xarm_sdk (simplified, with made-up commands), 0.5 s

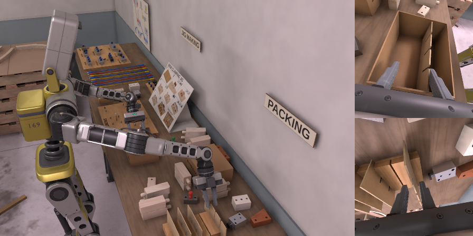R 569 -498 96, 1 -50 -87, 100 3 0, 25. L 402 118 80, -1 -74 -67, -100 2 0, 63. Base. Camera 110 -1416 1136, 27 81 -53, 95 -32 0
right.set_servo_cartesian([568.7, -497.5, 96.3, 180.0, 30.1, 91.6])
right.set_gripper_position(191)
left.set_servo_cartesian([401.5, 118.1, 80.1, 180.0, -47.8, -91.1])
left.set_gripper_position(486)
base.move(0.0, 0.0, 0.0)

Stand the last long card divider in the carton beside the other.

right.set_servo_cartesian([568.8, -509.4, 74.8, 180.0, 30.0, 91.9])
right.set_gripper_position(162)
left.set_servo_cartesian([401.5, 118.2, 80.1, 180.0, -47.8, -91.1])
